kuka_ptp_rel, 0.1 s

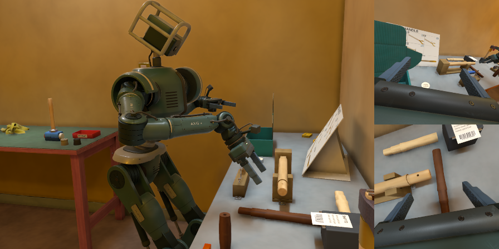R joints 68 56 -77 111 49 -65 -128, 543 -232 147, 58 8 -81, 13 -99 0, 110. L joints -37 -5 83 141 119 -76 126, 207 387 273, 96 -27 -7, -26 -96 3, 110. Torso joints 358. Base. Camera 817 -1296 533, -44 88 -19, 90 44 -3

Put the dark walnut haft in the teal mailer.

R: PTP_REL {A1 -0.88, A2 -0.30, A3 -0.19, A4 -1.23, A5 -0.48, A6 1.21, A7 0.19}
R: GRIP(97.0)
L: PTP_REL {A1 0.00, A2 0.01, A3 -0.02, A4 0.05, A5 -0.04, A6 0.03, A7 0.04}
